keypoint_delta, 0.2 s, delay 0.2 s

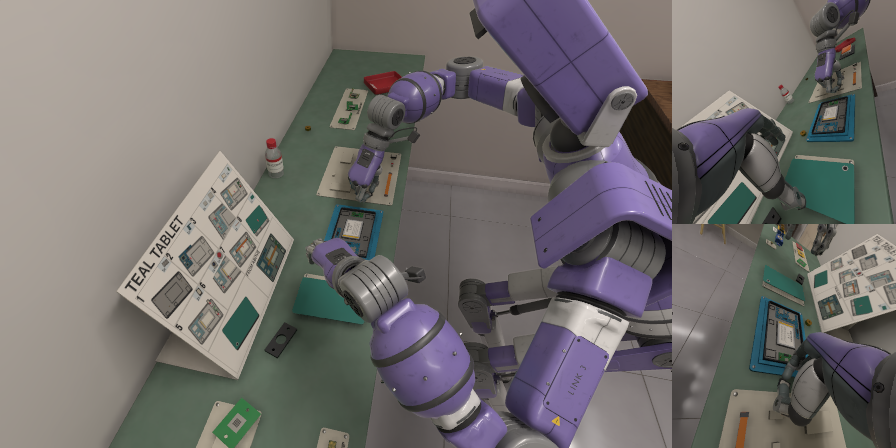R 70 685 763, 6 99 14, -61 15 -78, 2, tips 18 34 107, 19 57 108, 7 45 63, -10 42 56. L -12 592 433, -11 97 22, 44 24 -86, 83, tips 15 3 124, 21 -96 125, 4 -96 125, -12 -96 122. Base. Camera 714, -2 72 69, 100 2 0

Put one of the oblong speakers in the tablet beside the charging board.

R501514436490498516508499517t500505497i501495497m500500500r500500500 L500500500502501496498499504t499501500m500500500r500500500
